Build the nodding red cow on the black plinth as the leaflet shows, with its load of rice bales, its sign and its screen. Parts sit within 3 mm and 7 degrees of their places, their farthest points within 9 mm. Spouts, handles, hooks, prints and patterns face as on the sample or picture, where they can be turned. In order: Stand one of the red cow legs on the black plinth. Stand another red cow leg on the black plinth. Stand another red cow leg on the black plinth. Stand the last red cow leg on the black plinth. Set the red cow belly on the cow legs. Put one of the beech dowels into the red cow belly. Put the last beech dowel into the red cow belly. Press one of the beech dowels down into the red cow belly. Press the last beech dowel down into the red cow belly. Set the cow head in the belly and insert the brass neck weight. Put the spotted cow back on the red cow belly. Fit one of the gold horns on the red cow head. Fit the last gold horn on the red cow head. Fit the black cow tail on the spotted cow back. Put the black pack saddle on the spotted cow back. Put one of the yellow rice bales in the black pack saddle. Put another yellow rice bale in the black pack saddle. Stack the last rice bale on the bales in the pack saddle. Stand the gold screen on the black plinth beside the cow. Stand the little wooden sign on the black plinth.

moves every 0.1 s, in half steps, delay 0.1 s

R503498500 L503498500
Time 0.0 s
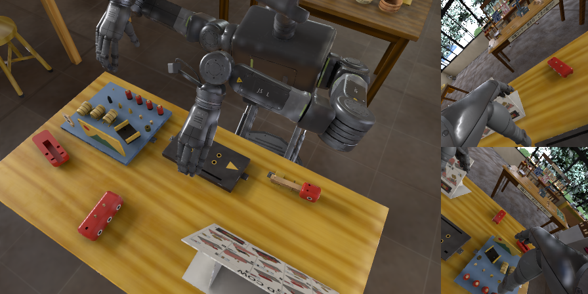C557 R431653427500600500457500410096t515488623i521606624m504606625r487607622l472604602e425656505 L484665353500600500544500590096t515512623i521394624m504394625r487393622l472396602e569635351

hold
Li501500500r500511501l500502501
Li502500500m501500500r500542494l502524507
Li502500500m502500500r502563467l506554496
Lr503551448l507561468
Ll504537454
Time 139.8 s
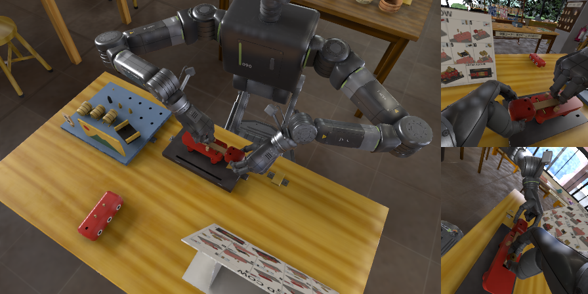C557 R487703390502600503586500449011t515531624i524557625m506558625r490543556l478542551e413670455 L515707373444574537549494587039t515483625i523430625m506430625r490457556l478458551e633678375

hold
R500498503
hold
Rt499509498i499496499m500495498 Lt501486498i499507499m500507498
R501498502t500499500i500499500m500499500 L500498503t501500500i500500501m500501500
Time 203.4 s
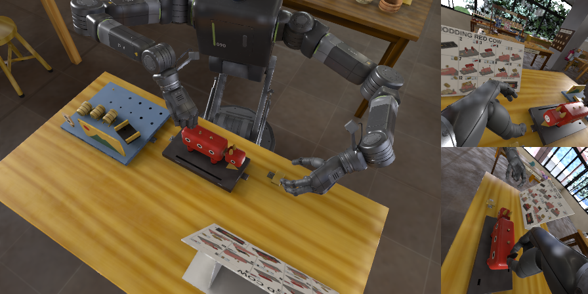C557 R477694396500600502558502418001t517535624i517558625m507545563r490543556l478542551e399645463 L550689351432561540550499587058t515490624i524417625m506417625r490460566l478461560e627675422

hold
hold
hold
R499502503
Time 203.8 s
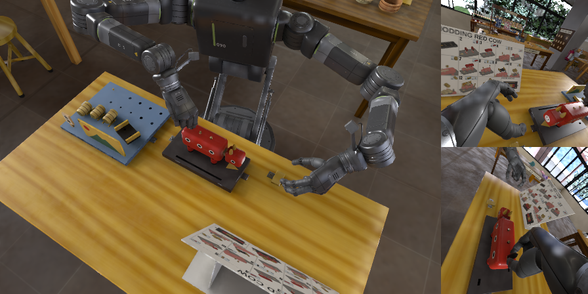C557 R476694396500600502558502418001t517535624i517558625m507545563r490543556l478542551e399645463 L550689351432561540550499587058t515490624i524417625m506417625r490460566l478461560e627675422

R499504503
R499508503
R499508503t500512496
R499508503
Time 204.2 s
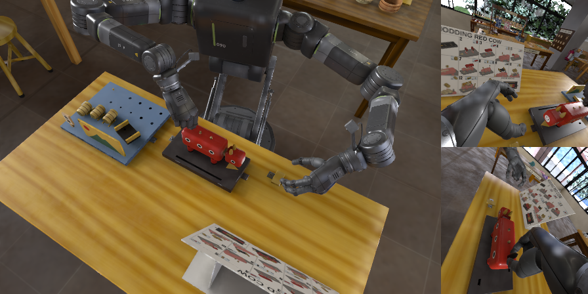C557 R477695396500600502557502418001t517535624i517558625m507545563r490543556l478542551e399645463 L550689351431561540550499587058t515490624i524417625m506417625r490460566l478461560e627675422

R499508503
hold
hold
R497500502t501509497i501491497
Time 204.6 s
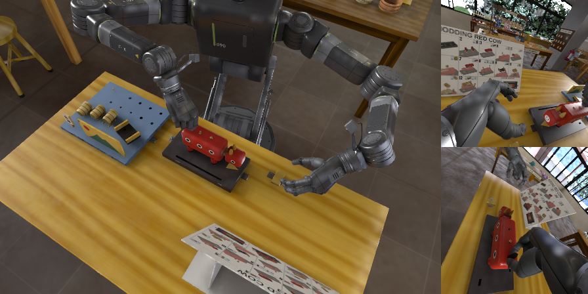C557 R477696396500600502558502418001t516535624i517558625m507545563r490543556l478542551e399645462 L550689351431561540550499587058t515490624i524417625m506417625r490460566l478461560e627675422

R499498503t500503499i500497499
R499498503t500499500i500501500
Rt500499500i500501500
Rt500498500i500502500
R499494503t500498500i500502500
R499474503t500497500i500503500
R498452501t500498500m500500501
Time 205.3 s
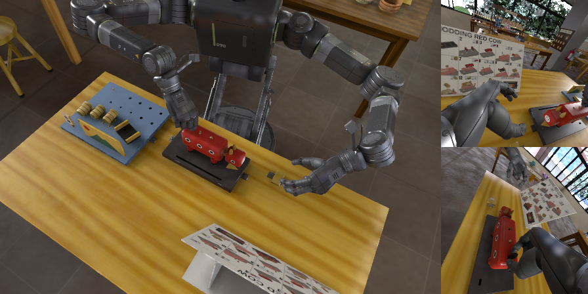C557 R477695396500600502557502418006t516532624i516561625m507545563r490543556l478542551e399645463 L550689351432561540550499587058t515490624i524417625m506417625r490460566l478461560e627675422

R498438501t500498500i499503500m500500502r500499502l500499501
R499438503t499498500m500498507r500498506l501498505
R499460503i499502500m500499508r500498505l500498504
R498484504r500497504l501498504
